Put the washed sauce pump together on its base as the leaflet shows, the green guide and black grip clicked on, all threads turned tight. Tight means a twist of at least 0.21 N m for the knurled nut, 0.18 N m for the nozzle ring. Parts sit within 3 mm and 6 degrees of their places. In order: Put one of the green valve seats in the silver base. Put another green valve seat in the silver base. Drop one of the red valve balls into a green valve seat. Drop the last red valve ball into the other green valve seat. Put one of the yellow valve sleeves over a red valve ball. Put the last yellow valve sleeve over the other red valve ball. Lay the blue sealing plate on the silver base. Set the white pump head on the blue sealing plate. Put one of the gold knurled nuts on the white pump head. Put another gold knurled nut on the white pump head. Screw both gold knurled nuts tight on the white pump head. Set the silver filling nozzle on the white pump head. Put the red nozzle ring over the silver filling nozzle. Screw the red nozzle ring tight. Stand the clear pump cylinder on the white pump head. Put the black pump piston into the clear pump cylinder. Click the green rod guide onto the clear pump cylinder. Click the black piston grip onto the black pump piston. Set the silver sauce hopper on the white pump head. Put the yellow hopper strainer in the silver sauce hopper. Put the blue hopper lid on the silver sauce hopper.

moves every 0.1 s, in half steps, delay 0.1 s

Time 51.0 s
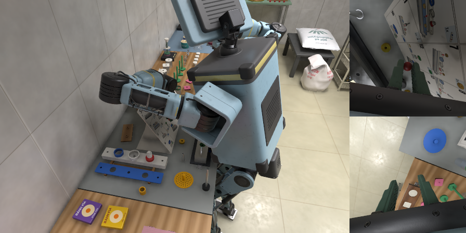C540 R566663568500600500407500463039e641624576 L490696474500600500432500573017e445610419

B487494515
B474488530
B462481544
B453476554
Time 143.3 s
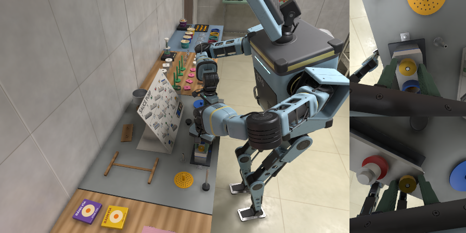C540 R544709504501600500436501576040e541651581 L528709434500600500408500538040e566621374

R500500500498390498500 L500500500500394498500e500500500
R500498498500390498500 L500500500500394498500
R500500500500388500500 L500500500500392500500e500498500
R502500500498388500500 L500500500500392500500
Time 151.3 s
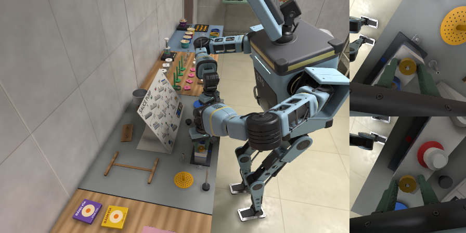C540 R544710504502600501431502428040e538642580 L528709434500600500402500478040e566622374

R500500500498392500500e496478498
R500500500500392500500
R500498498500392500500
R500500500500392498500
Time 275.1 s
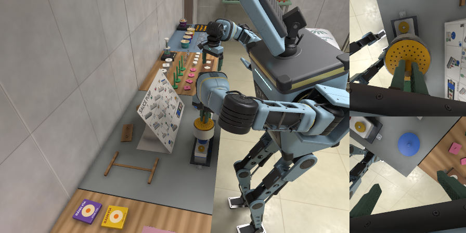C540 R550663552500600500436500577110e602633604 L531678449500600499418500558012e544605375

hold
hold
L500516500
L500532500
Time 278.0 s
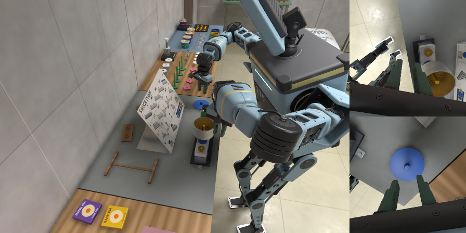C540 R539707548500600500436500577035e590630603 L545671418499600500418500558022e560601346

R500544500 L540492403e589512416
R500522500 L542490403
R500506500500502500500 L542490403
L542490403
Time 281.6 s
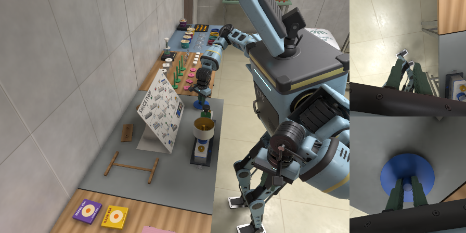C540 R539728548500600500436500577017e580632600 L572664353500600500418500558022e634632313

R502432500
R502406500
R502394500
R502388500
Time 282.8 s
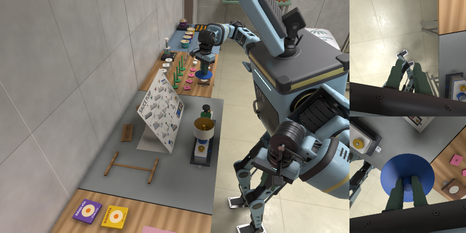C540 R539666543500600500436500577017e585624601 L572664353500600500418500558022e634632313

R490458402e405444462
R489480392e401446450
R491496388e400454440
R491498388e403456430
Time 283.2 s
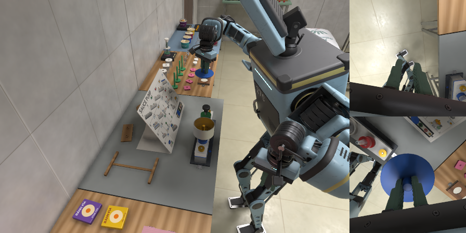C540 R537658522500600501436499577017e564612590 L572664353500600500418500558022e635631313

R491500388e409460422
R489500388e414464413
R489498388e422468405
R491500388e430474400
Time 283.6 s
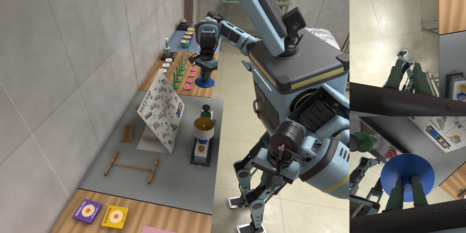C540 R536658501500600501436499577017e549606577 L572664353500600500418500558022e634632313

R491502388498500500500e440478400
R491500388
R491500388
R491510390
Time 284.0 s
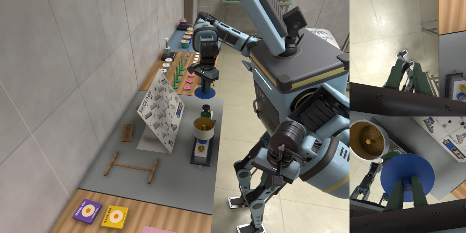C540 R534658477500600501436500577017e535601554 L572664353500600500418500558022e635631313

R489520394
R490542408498500500500
R494562428e481526427
R495566456e487526455
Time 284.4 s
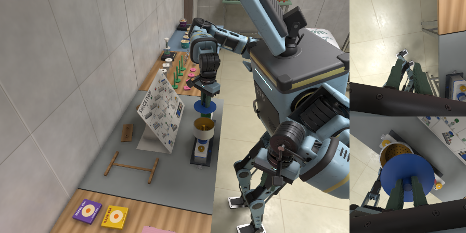C540 R532663455500600501436500577017e528602531 L572664353500600500418500558022e635631313

R497556482
R498532496
hold
hold
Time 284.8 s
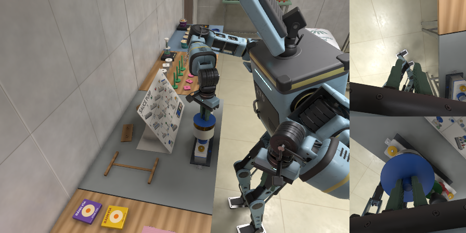C540 R531675449500600500436500577017e526607525 L572664353500600500418500558022e635632313

hold
R500514502
R500526502
R500526500
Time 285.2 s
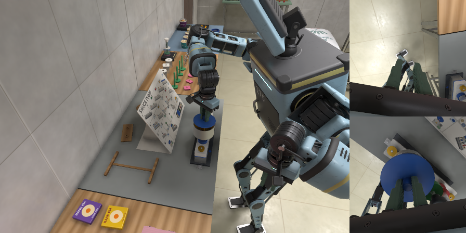C540 R531677449500600500436500577017e526608525 L572664353500600500418500558022e635631313

R500518500
R500510500
hold
hold
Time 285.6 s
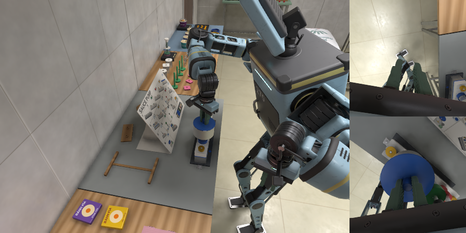C540 R531680449500600500436500577017e526610524 L572664353500600500418500558022e635632313

R500502500
R500504500
R500504500
hold
hold
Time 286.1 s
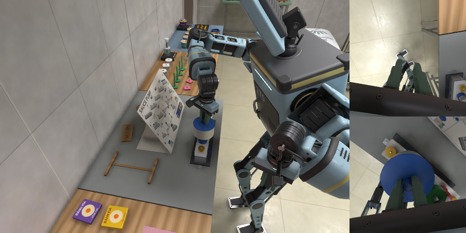C540 R531681449500600500436500577017e526610524 L572664353500600500418500558022e635632313

hold
R500500500500500500510
hold
hold
hold
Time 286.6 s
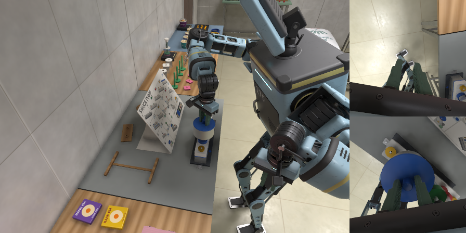C540 R531681449500600500436500577027e526611524 L572664353500600500418500558022e635632313

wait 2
R500474500
R502448506502500500525
R504436530
R508444558500500500500
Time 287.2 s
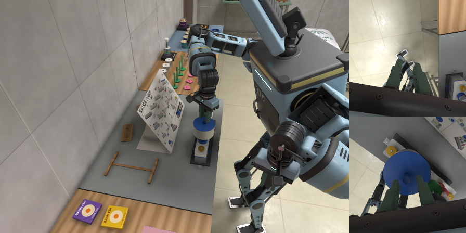C540 R532674450500600501436499577039e526608525 L572664353500600500418500558022e635632313

R509456580
R510470590e524484591
R510478592e530486592
R509482588
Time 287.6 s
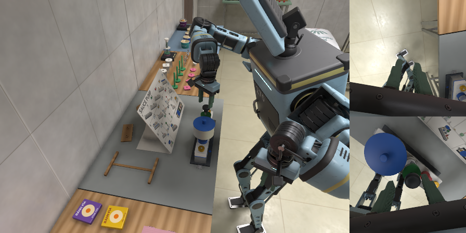C540 R533665467500600500436500577052e530603541 L572664353500600500418500558022e635632313

R509486576
R508490558
R504496532
R501498510
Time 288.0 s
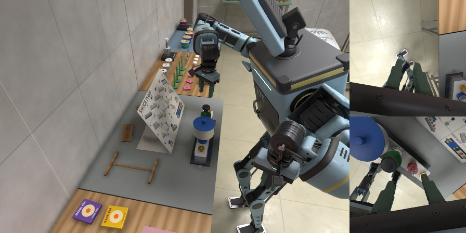C540 R535662482500600500436500577052e537603558 L572664353500600500418500558022e634632313

hold
hold
hold
R500500500500500502500
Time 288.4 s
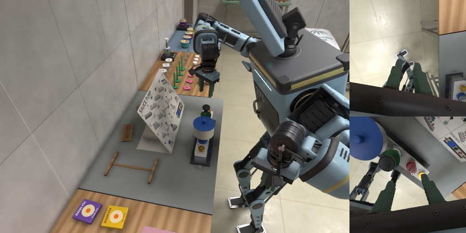C540 R535662482500600500436500577052e537603559 L572664353500600500418500558022e634632313

R500500500
hold
hold
hold
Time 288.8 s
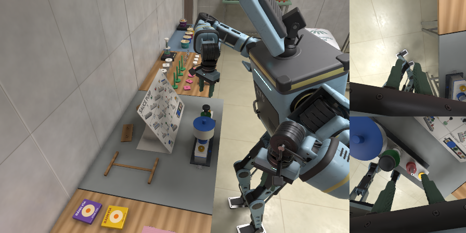C540 R535662482499600500436499577052e537603559 L572664353500600500418500558022e634632313

hold
hold
hold
hold
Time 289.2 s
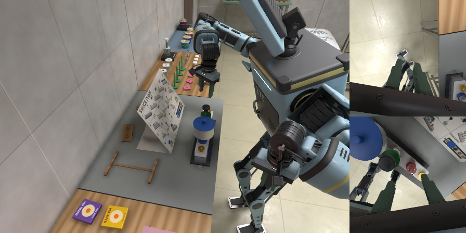C540 R535662482499600500436499577052e537603559 L572664353500600500418500558022e634632313

hold
hold
hold
hold
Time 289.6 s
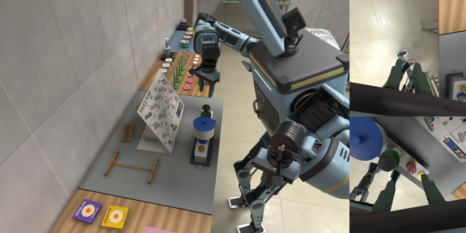C540 R535662482499600500436499577052e537603559 L572664353500600500418500558022e634632313

done
